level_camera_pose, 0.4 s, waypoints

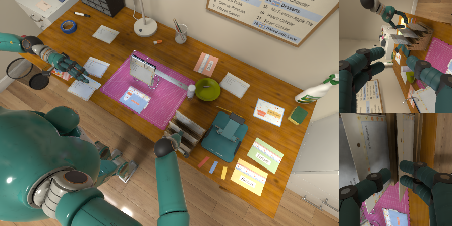R 25 784 150, 21 93 30, -55 37 -75, 11, tips 0 -15 145, 12 14 147, -12 13 146. L -366 595 379, 83 28 -48, -29 95 6, 30, tips 0 24 146, 12 -23 147, -12 -23 147. Base. Camera 948, -1 94 35, 100 1 0
R506696287521593530445537425011t500500500i500500500m500500500 L408649345583528452471595506030t500500500i500500500m500500500 B500500500

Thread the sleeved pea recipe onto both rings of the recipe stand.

R506705288521593530445537425012 L409649345583528452471595506030
